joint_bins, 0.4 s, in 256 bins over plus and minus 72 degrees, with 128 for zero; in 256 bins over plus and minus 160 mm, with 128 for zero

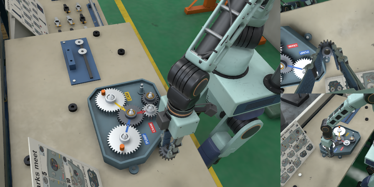R joints -59 18 -27 124 13 41 21, 347 219 140, 0 0 -100, -4 100 0, 27. Torso joints 405. Base. Camera 605 551 828, -27 -60 -75, -94 34 7

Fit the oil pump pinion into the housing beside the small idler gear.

140 115 119 146 123 122 123 26 128 128 128 128
